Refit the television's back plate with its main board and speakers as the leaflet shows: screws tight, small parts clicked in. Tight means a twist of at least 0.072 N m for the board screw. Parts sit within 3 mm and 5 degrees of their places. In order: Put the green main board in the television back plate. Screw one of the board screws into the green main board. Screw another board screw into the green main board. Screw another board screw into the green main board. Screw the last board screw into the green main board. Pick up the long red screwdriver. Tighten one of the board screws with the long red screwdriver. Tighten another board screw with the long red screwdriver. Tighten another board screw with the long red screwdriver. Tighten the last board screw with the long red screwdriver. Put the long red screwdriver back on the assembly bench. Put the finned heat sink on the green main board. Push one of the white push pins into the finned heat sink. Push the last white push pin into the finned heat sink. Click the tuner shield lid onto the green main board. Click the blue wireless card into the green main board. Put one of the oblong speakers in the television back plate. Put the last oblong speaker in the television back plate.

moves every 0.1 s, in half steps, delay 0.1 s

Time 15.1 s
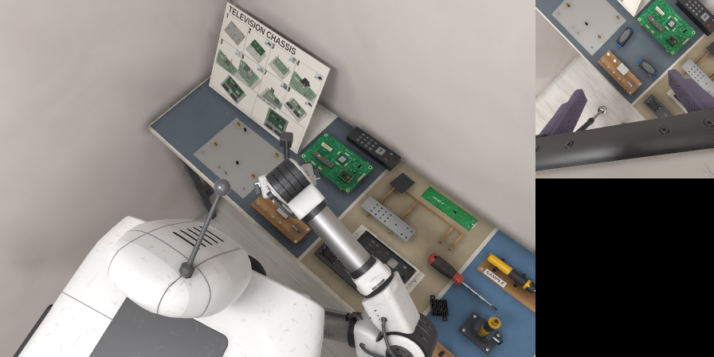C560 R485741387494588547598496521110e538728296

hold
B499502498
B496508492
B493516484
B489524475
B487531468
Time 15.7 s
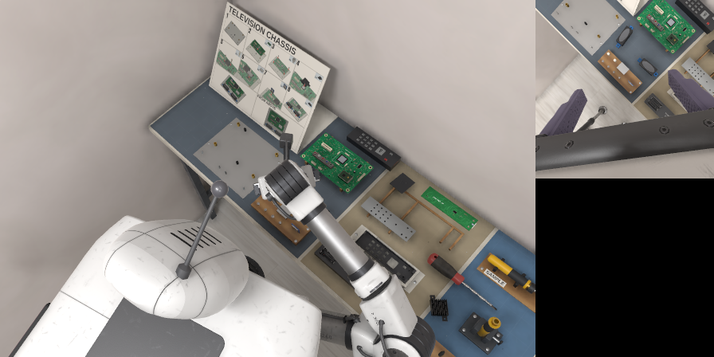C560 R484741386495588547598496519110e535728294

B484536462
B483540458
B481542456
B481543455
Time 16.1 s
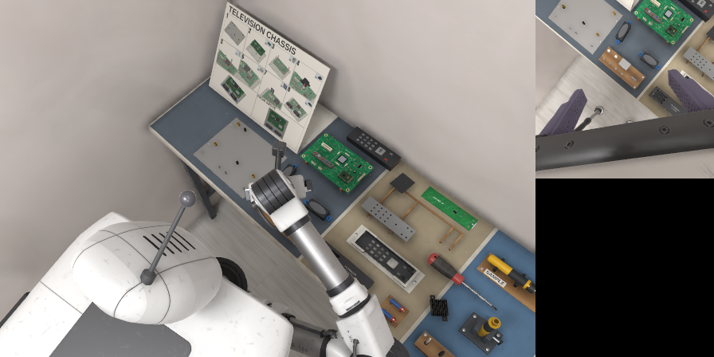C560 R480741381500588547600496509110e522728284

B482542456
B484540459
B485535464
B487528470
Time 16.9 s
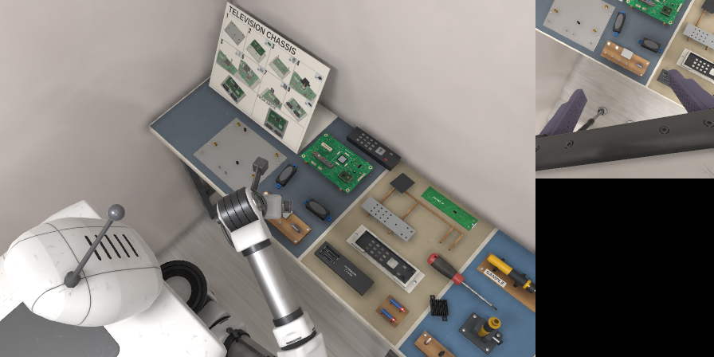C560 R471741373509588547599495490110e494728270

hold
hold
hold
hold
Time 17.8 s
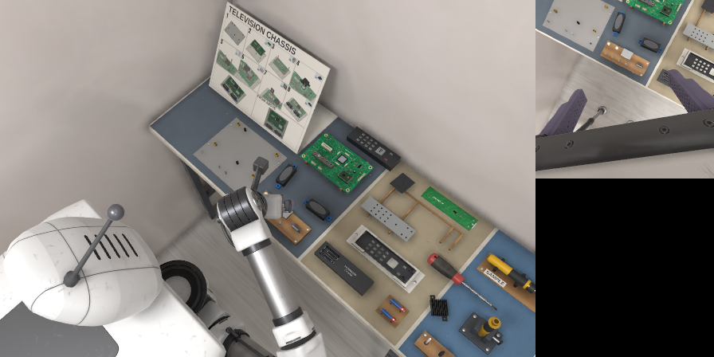C560 R472741374508588547599496491110e495729271

R533492552511468512500e535532531
R543496567514460516500e543540544
R556506580517456518500e547550553
R566520594523456517500e549560564
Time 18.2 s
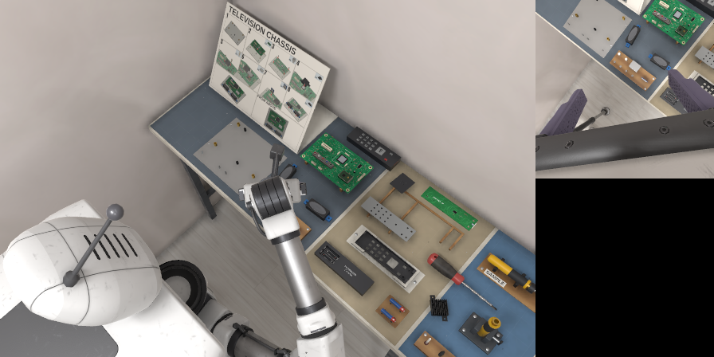C560 R478739383490585552599505512110e501735277

R574538604524456515500e548562571
R577562610525458513500e543566577
R575586614525460509500e537564580
R566606613525466506500e530564583
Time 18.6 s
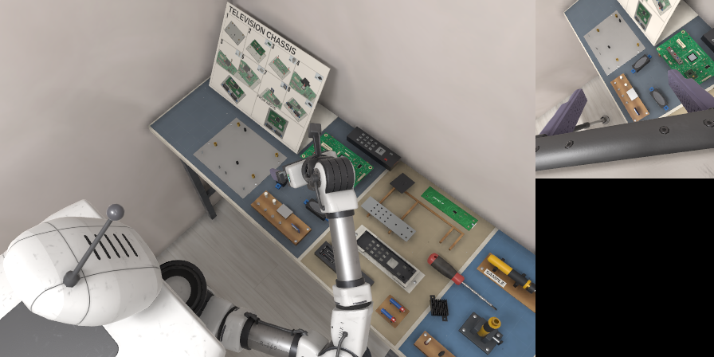C560 R491746403463574557590512543110e511746291

R556620606521470501500e524562577
R543626596517474499500e517562575
R531622581514478497500e510550566
R521614563511484498500e506540551
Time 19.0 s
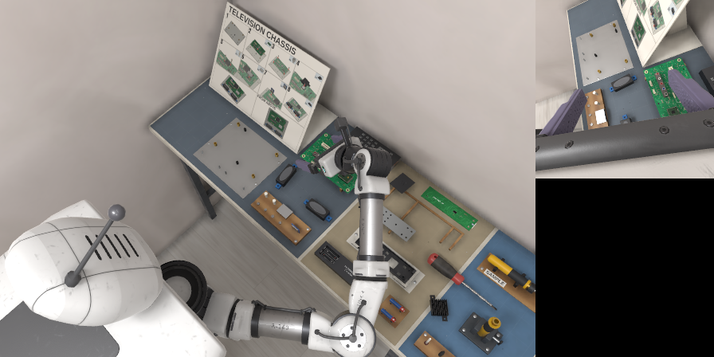C560 R503768424448564557577507563110e516759307

R513592546508490495500e502532537
R508560529505494496500e501520524
R501530513502496497500e500510512
Re501498503
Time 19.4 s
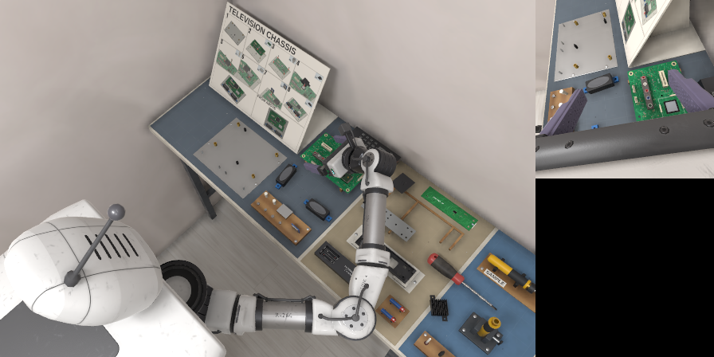C560 R506786434444562556571502570110e517766316

hold
R500500500
hold
R503502502500500500460
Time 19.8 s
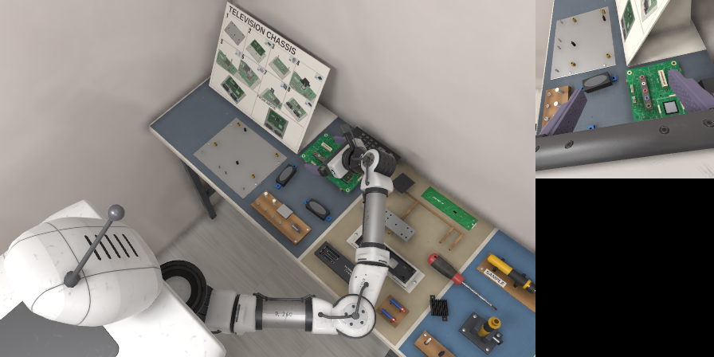C560 R506789435444562555571501571110e517766316

R512516510502500501460
R520534520502500501460
R524552525
R521560523502500501460
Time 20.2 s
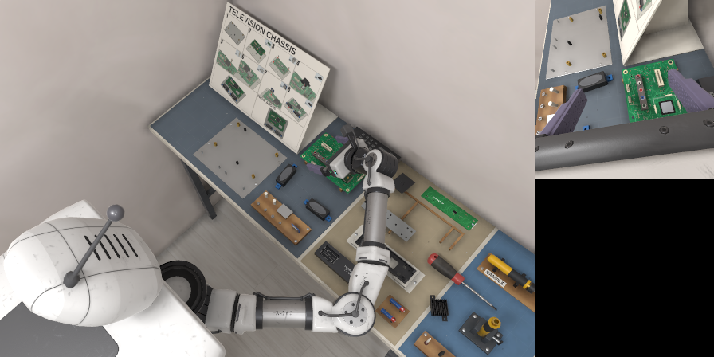C560 R508792437444561556571500571103e517768318

R515562514502500501460
R507554507500500500460
R503532502500502500460
R502512501500502500465
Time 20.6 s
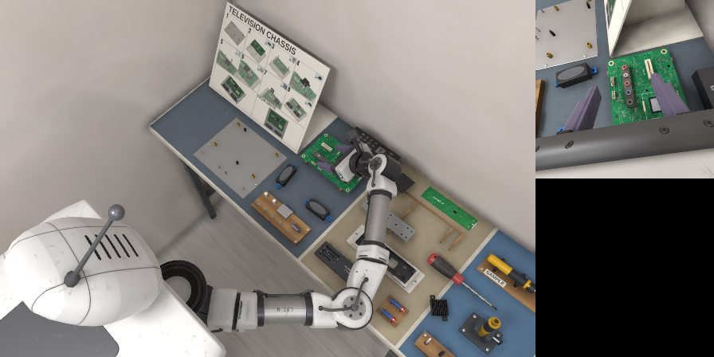C560 R511803440443560556570501571060e516774322

hold
R500500500
hold
hold
hold
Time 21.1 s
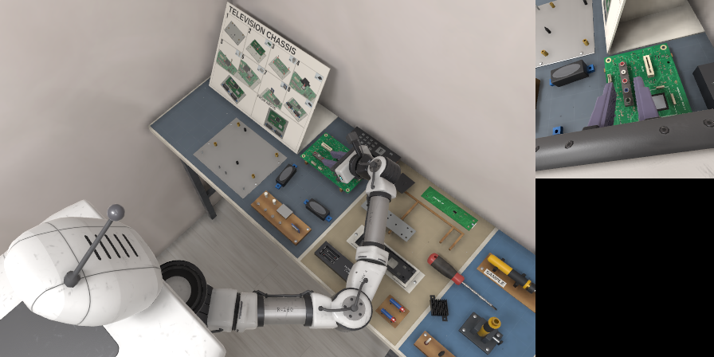C560 R511805440443560556571501570025e516775322

R498508499
R497518501502498501500
R497522501
R498520499
R500522500
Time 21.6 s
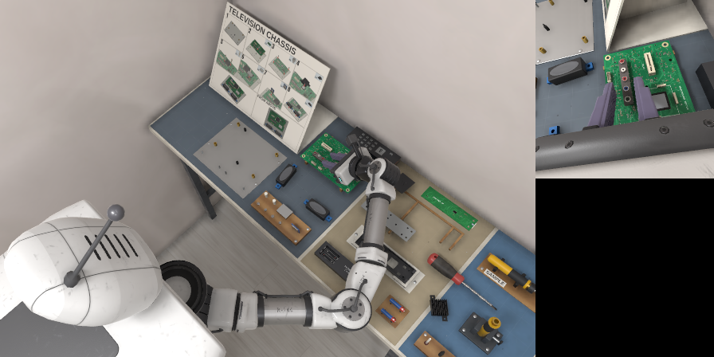C560 R511808440443559556570500571025e515777322

R500524500
R500518500
hold
hold
